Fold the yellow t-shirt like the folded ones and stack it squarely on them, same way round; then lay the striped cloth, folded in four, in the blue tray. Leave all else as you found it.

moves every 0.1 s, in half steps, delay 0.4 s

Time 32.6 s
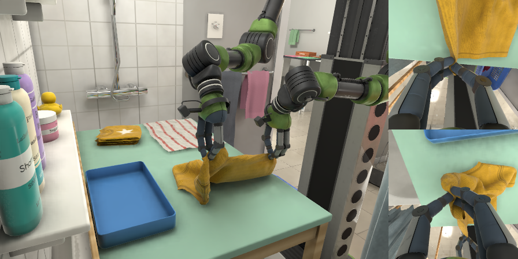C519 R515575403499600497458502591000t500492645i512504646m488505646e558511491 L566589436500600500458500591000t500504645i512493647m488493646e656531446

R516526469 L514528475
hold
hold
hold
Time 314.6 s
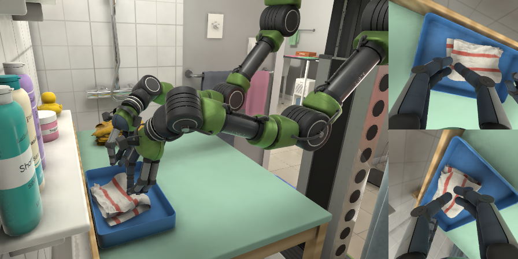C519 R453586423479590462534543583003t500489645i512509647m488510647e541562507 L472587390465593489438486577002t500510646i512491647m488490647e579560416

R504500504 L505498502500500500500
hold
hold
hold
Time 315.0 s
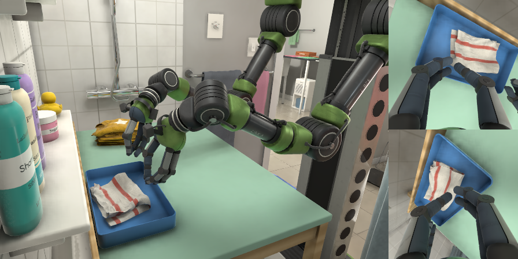C519 R461583429476591466537541583003t500489645i512509647m488510647e547567510 L479584393460590485435483574002t500510646i512491647m488490647e587567420

hold
R512484514502496504500t500492500i500509499m500508500 L515486503t500509500i500492500m500492500
R520472526503494505500t500483500i500517499m500516500 L528472506t500517500i500483500m500484500
R530462537505490509500t500476500i500525500m500524500 L541460506498502501500t500524500i500476500m500476500
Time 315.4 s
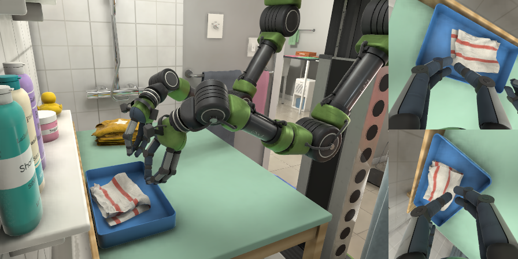C519 R461583429476591466538541583003t500489645i512509647m488510647e548567510 L479584393460590485436484575002t500510646i512491647m488490647e587567420

R532458542505490509500t500473500i500528500m500528500 L547456508t500527500i500472500m500473500
R533458544507490510500t500472500i500529500m500529500 L549456509t500528500i500471500m500471500
R533460544506490508500t500477500i500524500m500524500 L547460508498502501500t500523500i500476500m500476500
R531462543506490508500 L545462509t500515499
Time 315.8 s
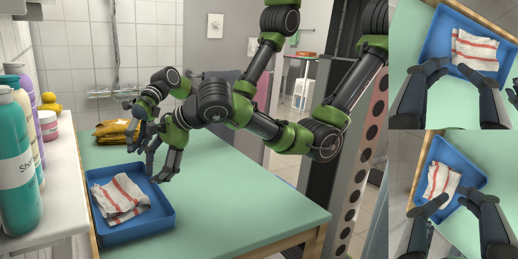C519 R463580432475591467535541585030t500475646i512522646m488522647e549569512 L482581394460590485436484575029t500524646i512478647m488478647e589568420

R531466543505488509500 L544464507498504501500
R531466543505488509500 L544466507
R531470543505488511500 L544468507
R530474541506490508500 L542472508
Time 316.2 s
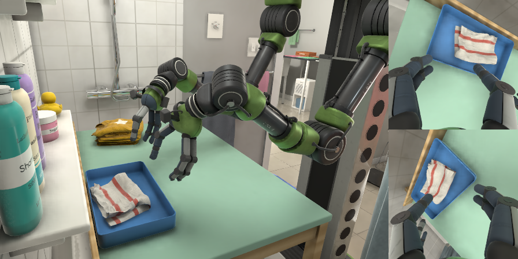C519 R468574438472591468528539588088t500447646i512552647m488552647e552571515 L489575395459590485437484576087t500553646i512449647m488448647e592570421

R527476540506490508500 L542476508
R527478540508492507500 L542478508500502500500
R525478541508492507500 L541478506
R527478540508492507500 L541478506498502501500
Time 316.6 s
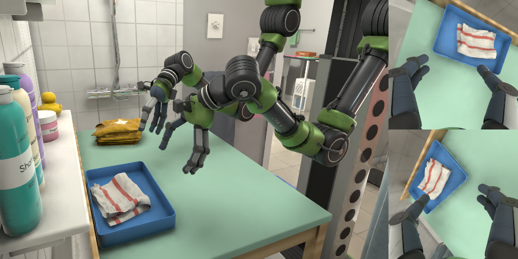C519 R472569445469590469520538590092t500445646i512554647m488554647e554573517 L496570396458590485438484577092t500555645i512446647m488446647e594571421

R527478540508490507500 L539478507
R527480540508490507500 L539480507
R524480539508490507500 L539480507
R524480539507490505500 L538480505498500501500
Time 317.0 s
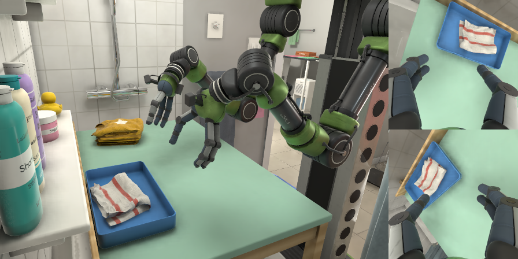C519 R476566451467590471515535592092t500445646i512554647m488554647e556574520 L502566396458590485438484577092t500555645i512446647m488446647e597573421

R524482539505490506500 L538482505
R524482539506492508500 L537484506499500503500
R524484539506492508500 L537484506
R523486537508492507500 L537486506
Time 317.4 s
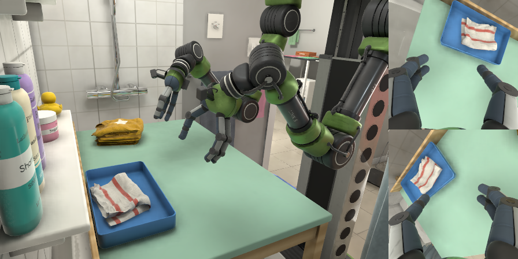C519 R479563457465590473508532594092t500445646i512554647m488554647e557575522 L508563397458589485439484577092t500555645i512446647m488446647e599574422

R522486538508490507500 L536486504
R521490537508490507500 L534490505
R521492537508490507500 L534492505498502501500
R521494537508492507500 L532494506
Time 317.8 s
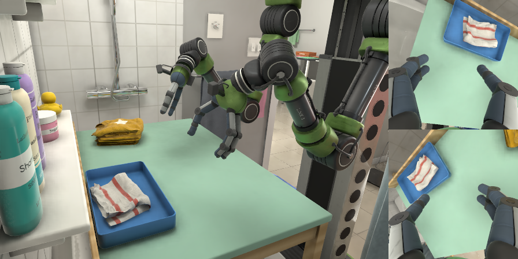C519 R483561463463589474503529596092t500445646i512554647m488554647e559576524 L513561398457589484439484578092t500555645i512446647m488446647e602575422

R520494535507492505500 L531494504
R514496527504494504500 L524496503
hold
hold
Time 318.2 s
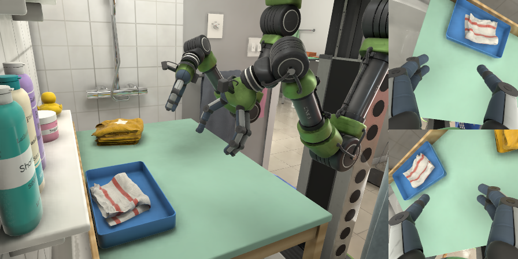C519 R486560468460589476497525597092t500445646i512554647m488554647e560577526 L518560399456588484439484578092t500555645i512446647m488446647e605576423

hold
R503498501
hold
hold
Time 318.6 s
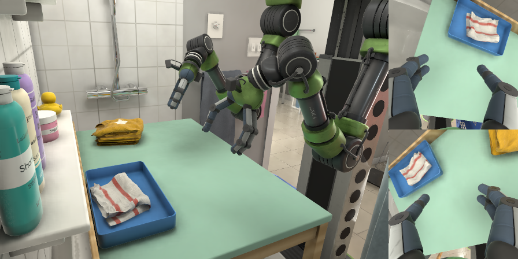C519 R487559472459588477494523597092t500445646i512554647m488554647e561578527 L521559399456588484440484578092t500555645i512446647m488446647e606577423

hold
hold
R500500500 L500500500
hold
hold
L501498502
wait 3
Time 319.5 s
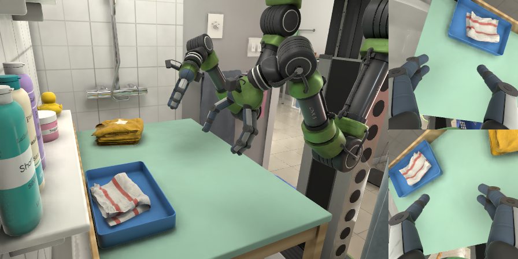C519 R487559471459588477494523597092t500445646i512554647m488554647e561578527 L521560399456588484440484578092t500555645i512446647m488446647e606577423

hold
hold
hold
hold
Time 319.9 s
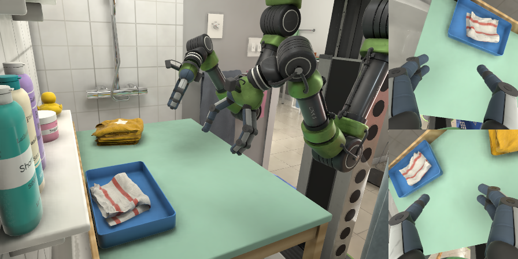C519 R487559471459588477494523597092t500445646i512554647m488554647e561578527 L521560399456588484440484578092t500555645i512446647m488446647e606577423

hold
hold
hold
hold
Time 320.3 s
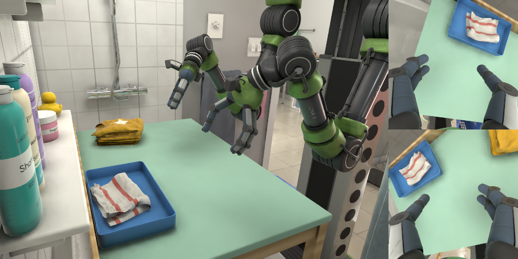C519 R487559471459588477494523597092t500445646i512554647m488554647e561578527 L521559399456588484440484578092t500555645i512446647m488446647e606577423

done
